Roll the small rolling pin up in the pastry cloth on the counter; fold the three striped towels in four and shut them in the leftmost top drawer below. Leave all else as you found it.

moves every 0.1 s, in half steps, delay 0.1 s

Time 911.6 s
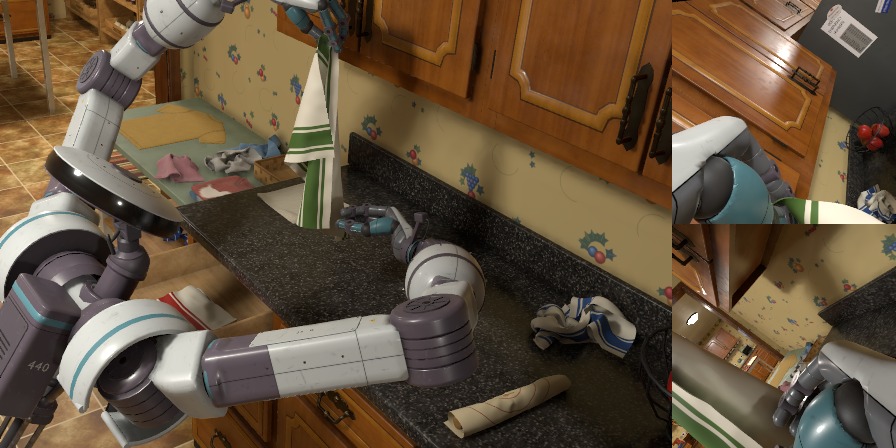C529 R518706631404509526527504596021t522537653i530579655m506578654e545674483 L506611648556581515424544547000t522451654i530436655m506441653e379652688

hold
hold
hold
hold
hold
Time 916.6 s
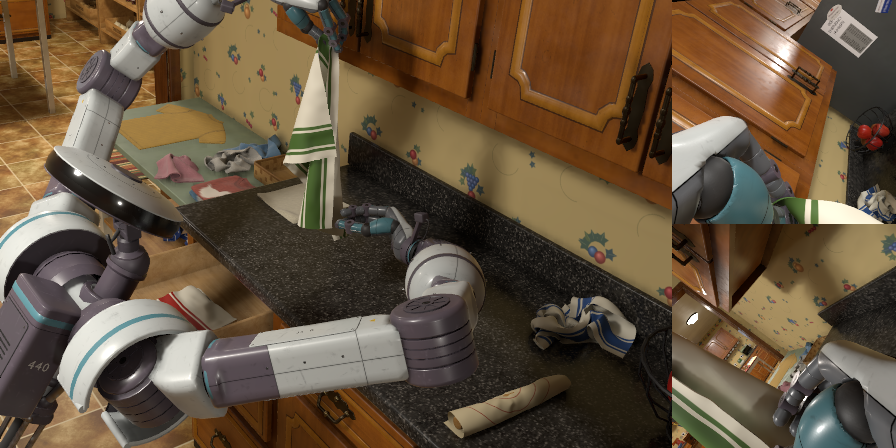C529 R518706631404509526527504596021t522537653i530579655m506578654e545674483 L506611648556581515424544547000t522451654i530436655m506441653e379652688

hold
hold
hold
hold
hold
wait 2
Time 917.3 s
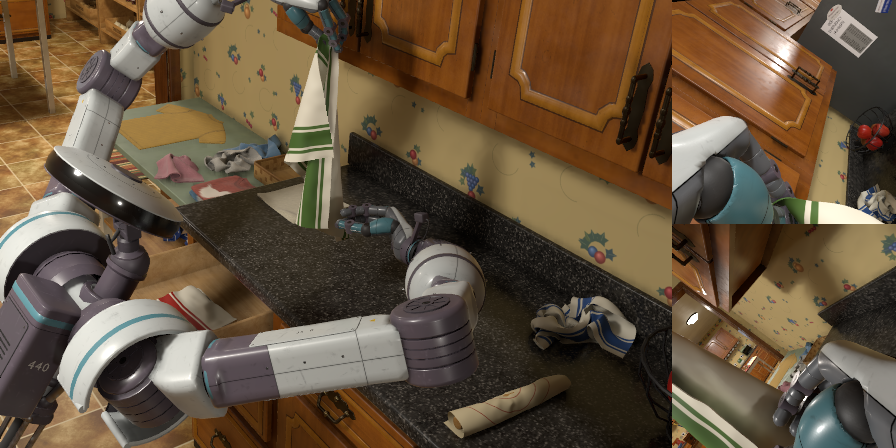C529 R518706631404509526527504596021t522537653i530579655m506578654e545674483 L506611648556581515424544547000t522451654i530436655m506441653e379652688

hold
hold
hold
hold
hold
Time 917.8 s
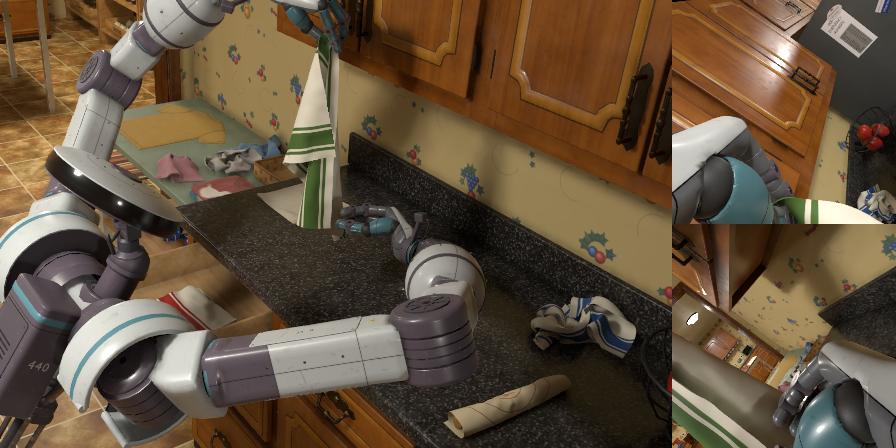C529 R518706631404509526527504596021t522537653i530579655m506578654e545674483 L506611648556581515424544547000t522451654i530436655m506441653e379652688

hold
hold
hold
hold
hold
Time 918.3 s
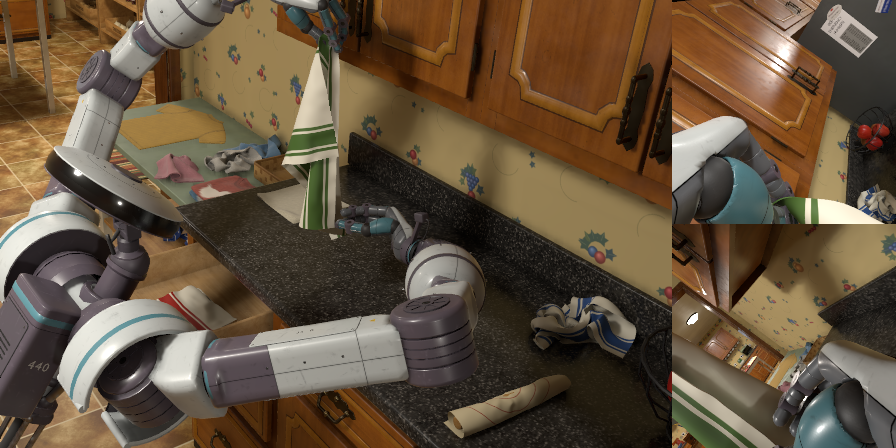C529 R518706631404509526527504596021t522537653i530579655m506578654e545674483 L506611648556581515424544547000t522451654i530436655m506441653e379652688

hold
hold
R494500501
R489502504
R484502505
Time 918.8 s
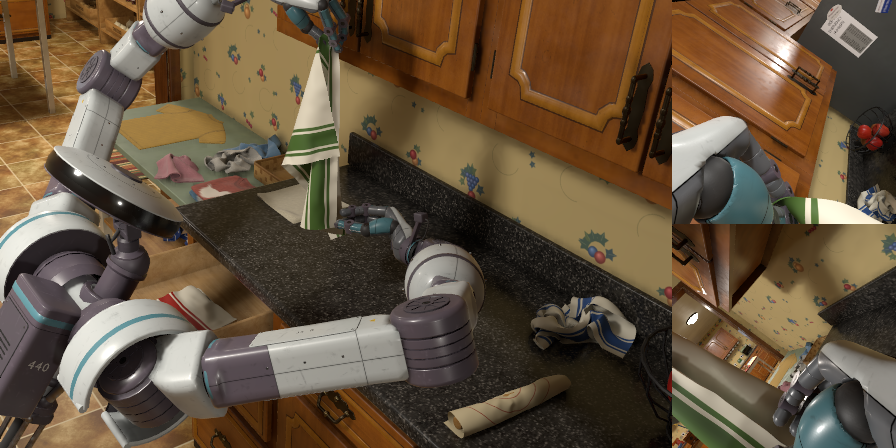C529 R517706631404509526527504596021t522537653i530579655m506578654e545674483 L506611648556581515424544547000t522451654i530436655m506441653e379652688

R484502505
R482500504
R482500501
R480498500
R481498499
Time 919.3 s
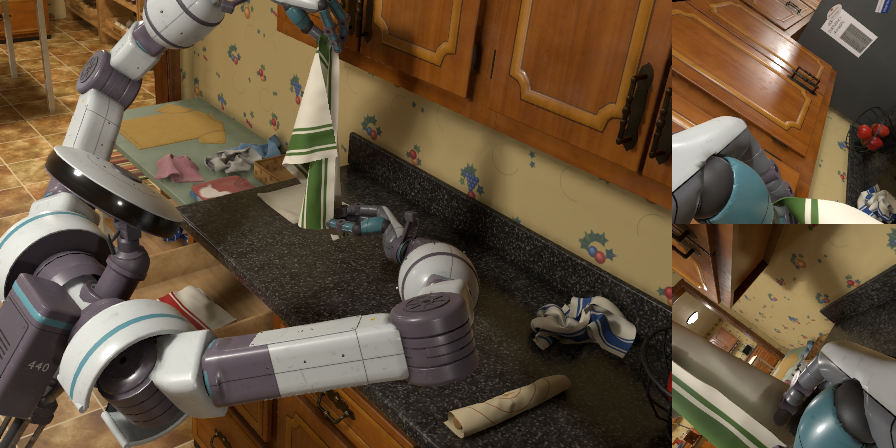C529 R513707632404509526527504596021t522537653i530579655m506578654e545674484 L506611648556581515424544547000t522451654i530436655m506441653e379652688

R484500498
R488502496
R492500497
hold
hold
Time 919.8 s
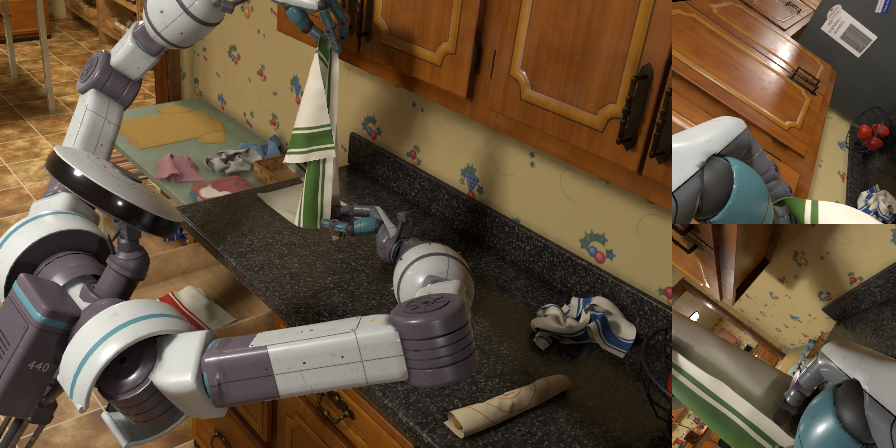C529 R510706631404509527527504596021t522537653i530579655m506578654e545674483 L506611648556581515424544547000t522451654i530436655m506441653e379652688

hold
hold
hold
hold
hold
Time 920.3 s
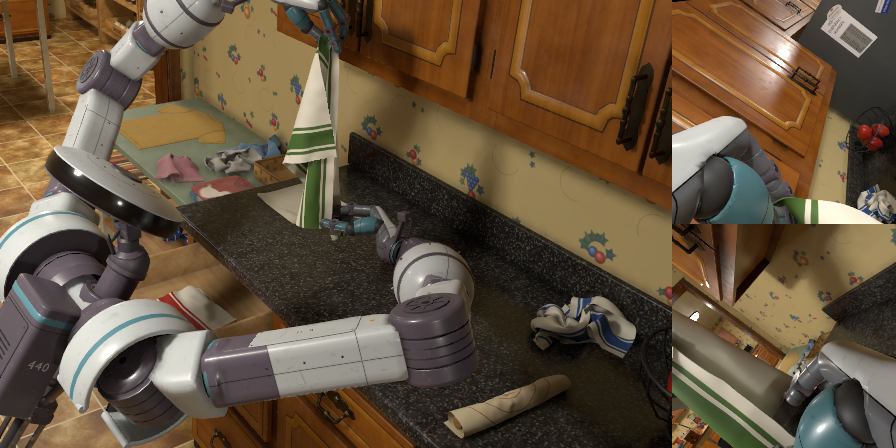C529 R510706631404509526527504596021t522537653i530579655m506578654e545674483 L506611648556581515424544547000t522451654i530436655m506441653e379652688

hold
hold
hold
hold
hold
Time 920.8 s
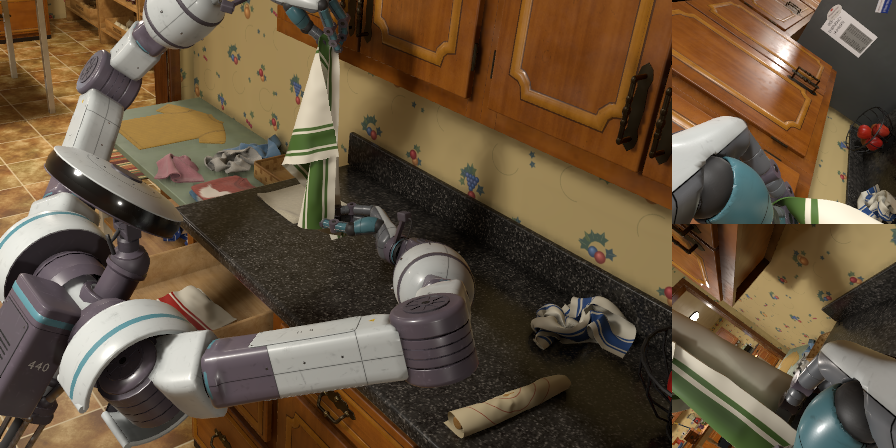C529 R510706631404509526527504596021t522537653i530579655m506578654e545674483 L506611648556581515424544547000t522451654i530436655m506441653e379652688

hold
hold
R496500499
R493500500
R493500500
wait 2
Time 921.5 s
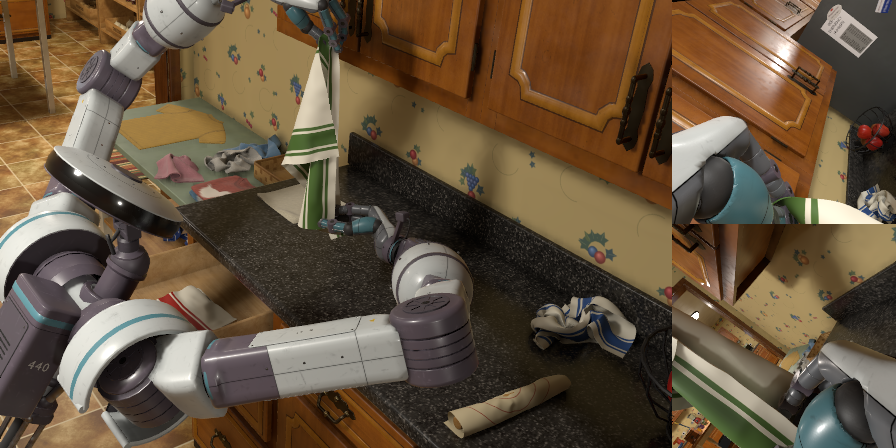C529 R509706631404509526527504596021t522537653i530579655m506578654e545674482 L506611648556581515424544547000t522451654i530436655m506441653e379652688

hold
hold
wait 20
Rt500502500i500498500m500499500
Rt500505500i500495500m500496500
Ri500494500
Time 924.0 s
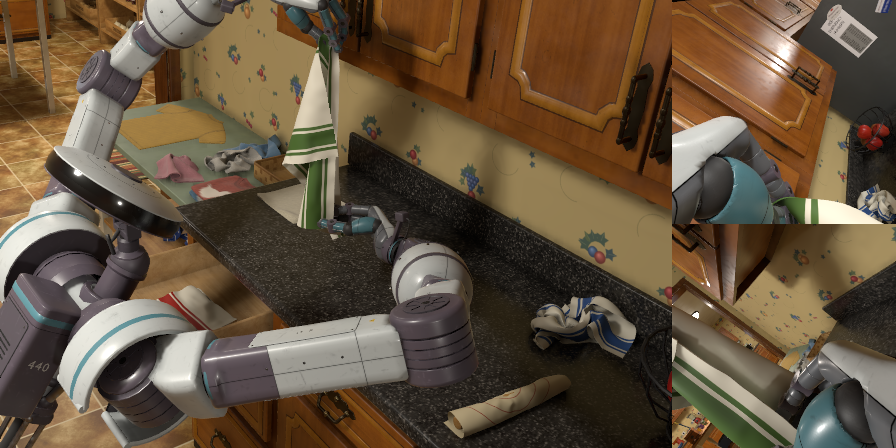C529 R508706631404509526527504596021t522537653i530579655m506578654e545674482 L506611648556581515424544547000t522451654i530436655m506441653e379652688

Rt500505500i500494500m500496500
Rt500504500i500494500m500496500
Rt499504500i500494500m500496500
Rt499504500i500494500m500496500
Rt500504500i500495499m500496500
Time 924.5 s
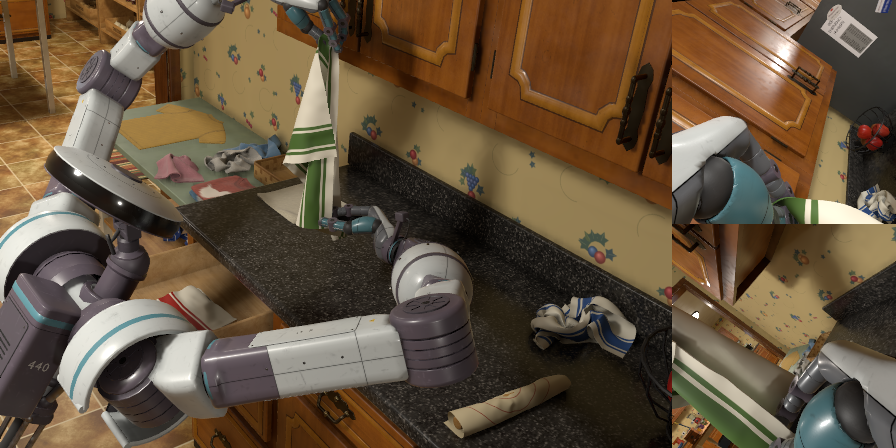C529 R508706631404509526527504596006t522544653i530569655m506572654e545674482 L506611648556581515424544547000t522451654i530436655m506441653e379652688

Rt500505500i500494499m500496500
Rt500505500i500494499m500495500
Rt500506500m500495500
Rt500502499i500498499m500495500
Rm500495500
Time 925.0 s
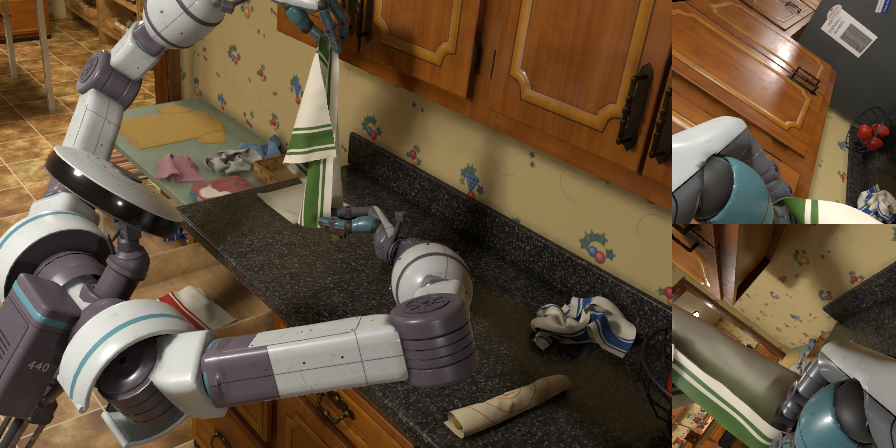C529 R508706631404509526527504596000t521547654i530565655m506566654e545674482 L506611648556581515424544547000t522451654i530436655m506441653e379652688

Rt502516495i499489496m500497498
Rt503528490i498481493m500495496
Rt505537484i498475489m501492494
Rt505536484
hold
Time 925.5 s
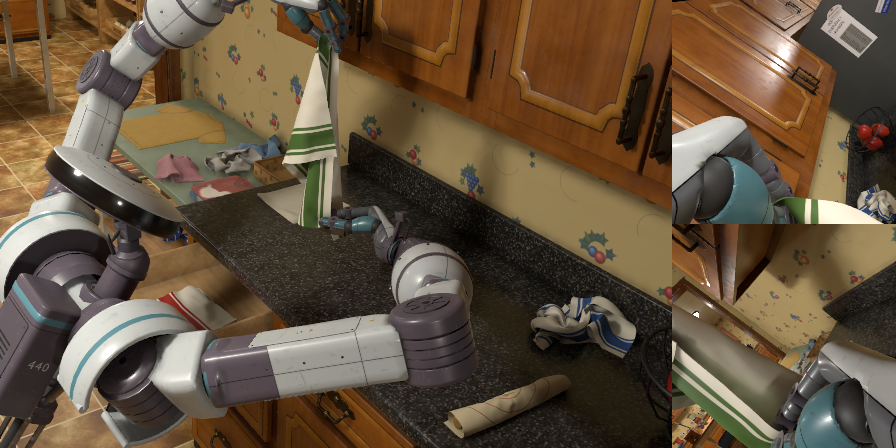C529 R508706631404509526527504596000t520549654i528564655m506562654e545674482 L506611648556581515424544547000t522451654i530436655m506441653e379652688

hold
hold
hold
hold
hold
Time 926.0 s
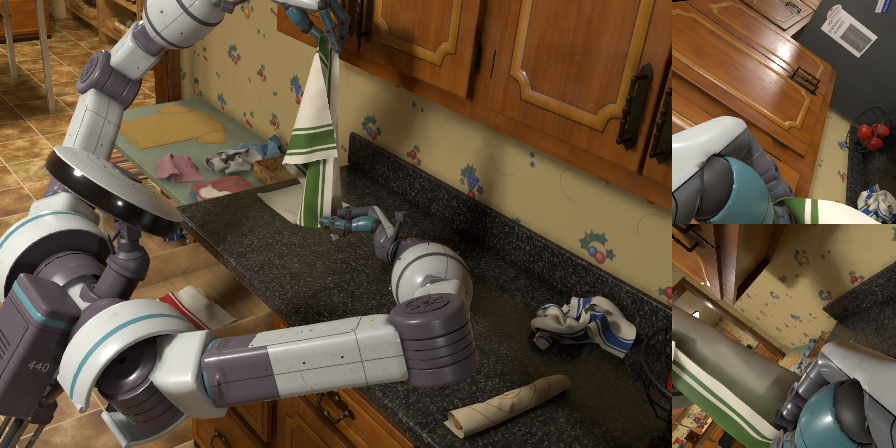C529 R508706631404509526527504596000t520550654i530564655m506563654e545674482 L506611648556581515424544547000t522451654i530436655m506441653e379652688

hold
hold
hold
hold
hold
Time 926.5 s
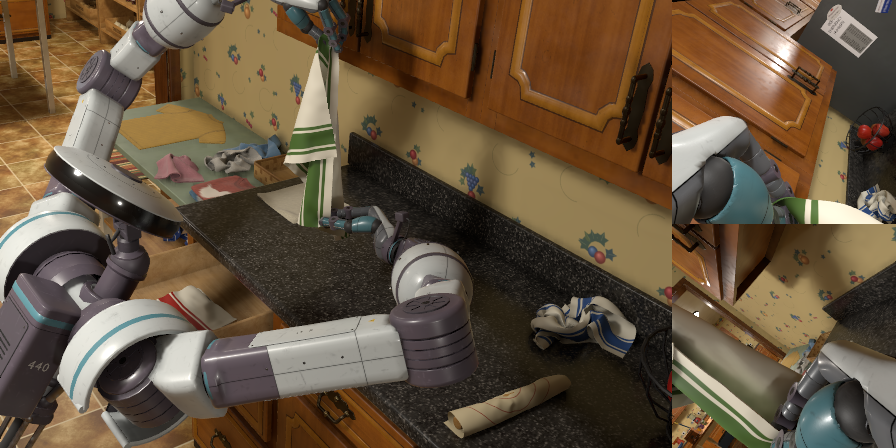C529 R508706631404509526527504596000t520550654i530564655m506563654e545674482 L506611648556581515424544547000t522451654i530436655m506441653e379652688

hold
hold
hold
hold
hold
hold
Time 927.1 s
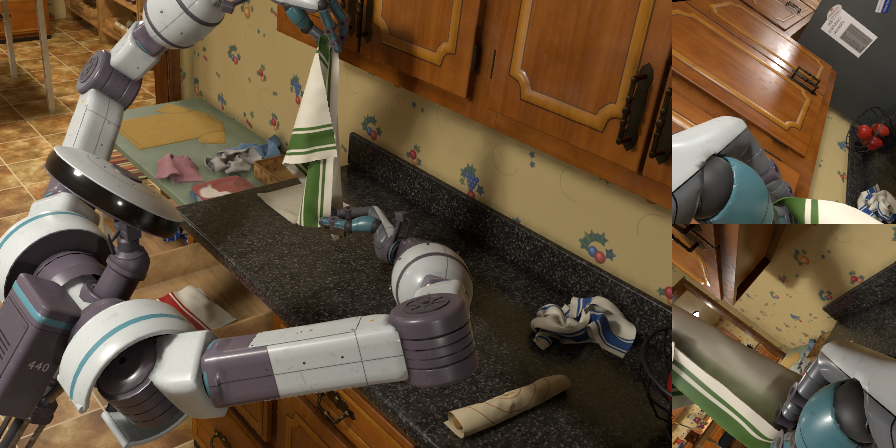C529 R508706631404509526527504596000t520550654i530564655m506563654e545674482 L506611648556581515424544547000t522451654i530436655m506441653e379652688

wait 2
R506494492499502494500 L495504506498498503500
R512490484501504488500 L489508514495498504500
R514484478501506486500 L484512518494496505500
R514484478500506483500 L483514520494496505500e490514510
R515480476500506480500 L483516523492496507500
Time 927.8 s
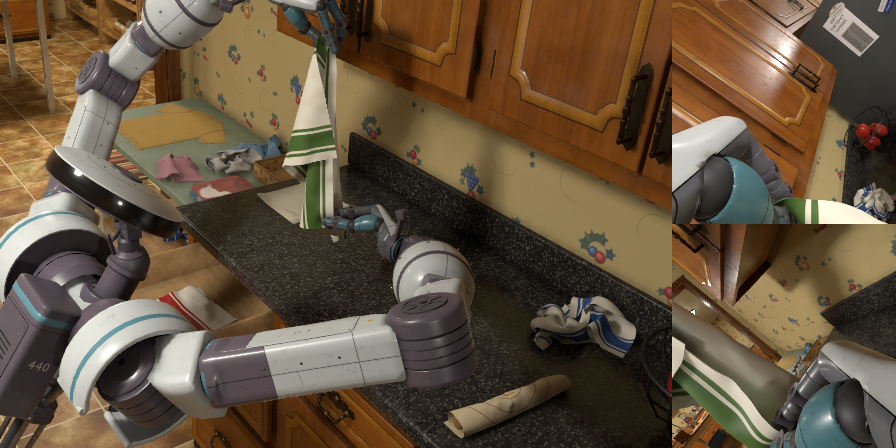C529 R511705629405515529529502596000t520550654i530564655m506563654e543671479 L504612650554583513422544545000t522451654i530436655m506441653e378653689

R517480477500506480500 L484520525491496508500
R518480476498506479500 L484522525491496508500
R517474473498506479500 L482522524491496508500
R516472472499506477500 L479524525490496507500
R515472474501508476500e463448470 L479526525488496509500
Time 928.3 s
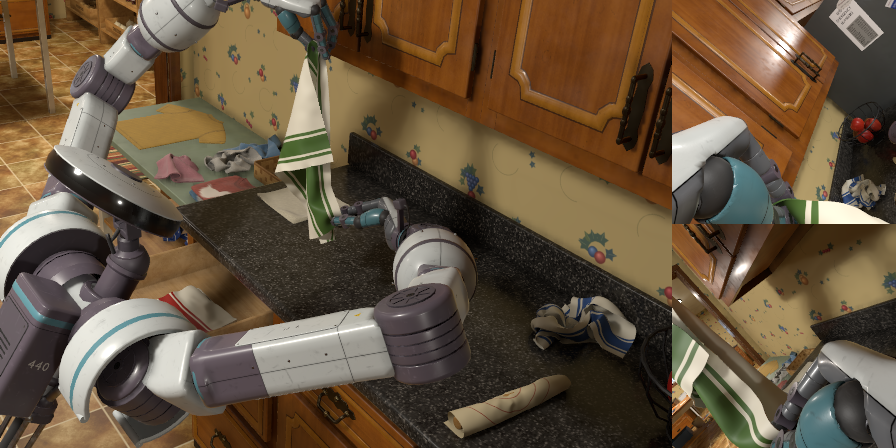C529 R515700623411532534535496594000t520550654i530564655m506563654e537662470 L500618656548587509418541539000t522451654i530436655m506441653e374657691

R515470476499508474500 L480530527490494510500
R515466476499508474500 L480532527490494510500
R513466475499508474500 L480532527488494509500
R513466475500508473500 L481534526486494509500e484524511
R509464477500508473500 L482536524483494510500e486528512
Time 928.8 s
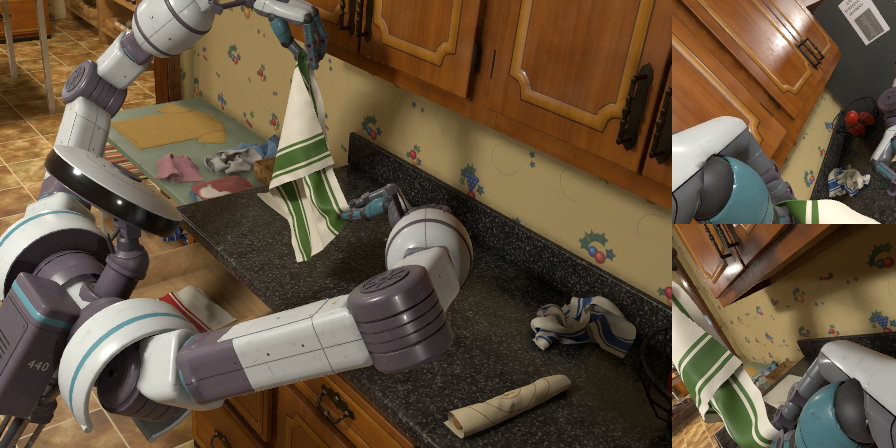C529 R520693616423550540540488591000t520550654i530564655m506563654e527650462 L494626663541591502413538531000t522451654i530436655m506441653e368661693

R511462478499508472500 L483538527483494510500
R510460480497508473500 L481540529481492509500
R510460480497508473500 L480540527481492509500
R507460480499508474500 L481542526481494509500
R507458480500506473500 L485544524483494510500
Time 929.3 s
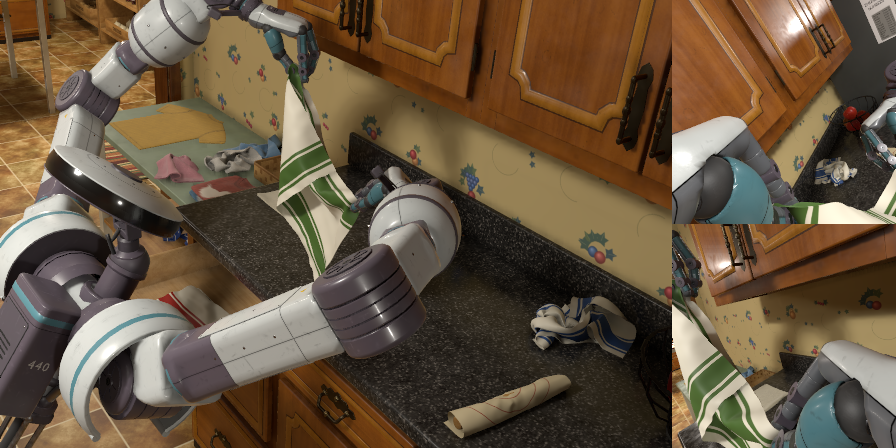C529 R523685611438565545542479588000t520550654i530564655m506563654e515639455 L490635668535593492409536520000t522451654i530436655m506441653e363668696

R507460483499506474500 L486546522483494510500
R509460484498508476500 L486546522481494509500
R505460486499508477500 L485544524482492507500e476534509
R504460488499508477500 L485544521484494508500
R504462488499506477500e454470491 L487542518485494506500
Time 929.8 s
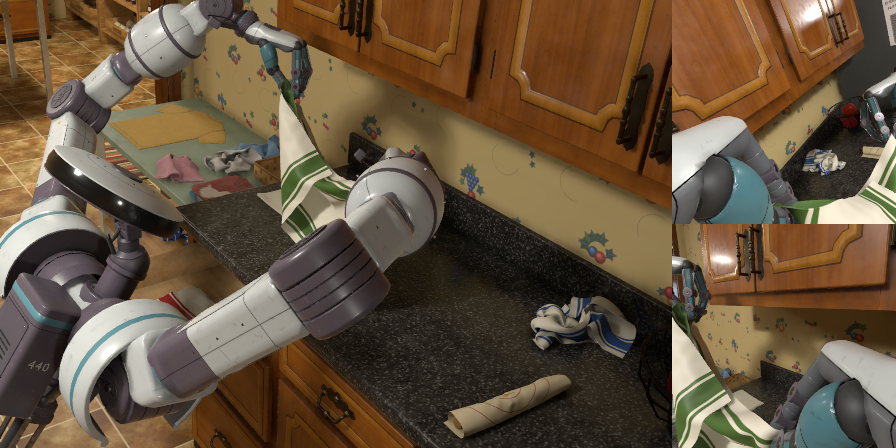C529 R526676607457577548543470586000t520550654i530564655m506563653e502629451 L485646674529593478406531510000t522451654i530436655m506441653e357675698

R504462488498506479500e456472492 L489542514485494506500
R503464490500506480500e456474495 L490540517488494506500
R500466493499506482500e457474498 L489538514488496506500
R500470493499506484500e460476500 L490536513488496506500
R502472494500504487500 L493530512489496504500
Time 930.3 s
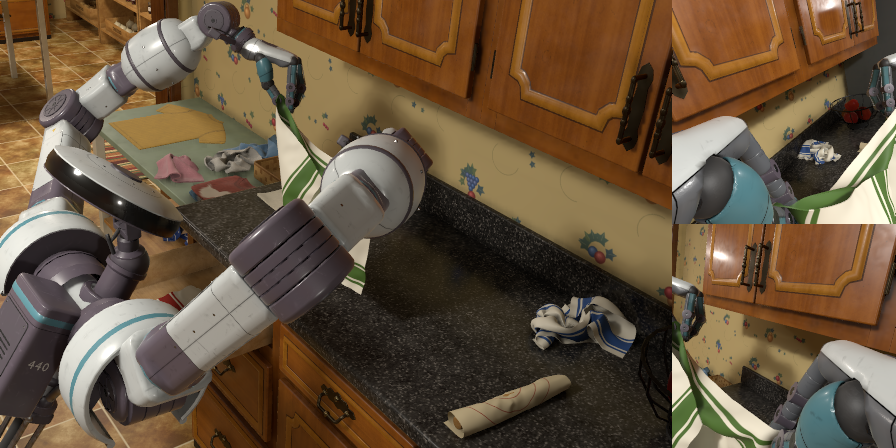C529 R528666604476584550541462583000t520550654i530564655m506563653e491622449 L482658678525591467404526501000t522451654i530436655m506441653e351682699

R502484497500502490500 L497518508
R501494498
hold
L501500498
hold
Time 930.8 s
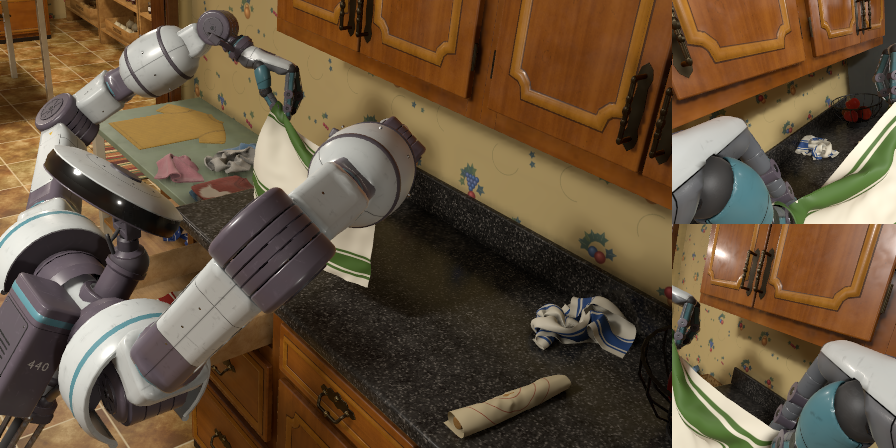C529 R528662603483585550540459582000t520550654i530564655m506563653e486619449 L481662679523590463403524498000t522451654i530436655m506441653e349684700

hold
hold
hold
hold
hold
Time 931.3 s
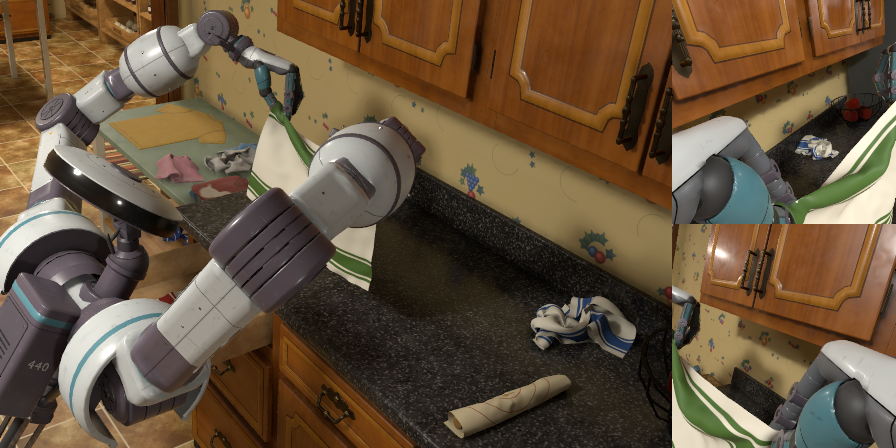C529 R528662603483585550540459582000t520550654i530564655m506563653e486619449 L481662679523590463403524498000t522451654i530436655m506441653e349684700

hold
hold
hold
hold
hold
